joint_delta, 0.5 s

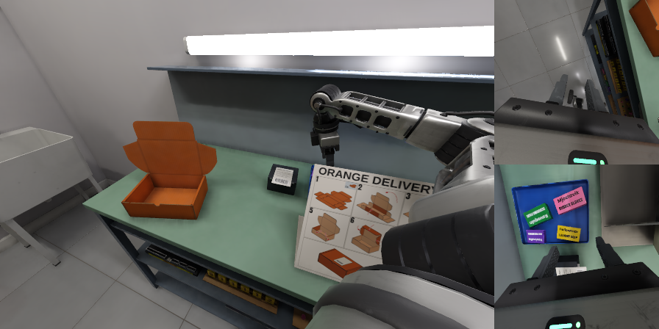R joints 117 89 -111 98 -101 108 -36, 322 -546 1069, -18 -23 -96, -67 74 -5, 70. L joints 135 69 -118 135 -87 81 -117, 366 250 1126, 34 0 -94, 0 -100 0, 34. Torso joints 481. Base. Head -37 34. Camera 111 -53 1372, 66 -49 -56, -60 -80 0

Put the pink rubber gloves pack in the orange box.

R444535492377540469700500 B500500500
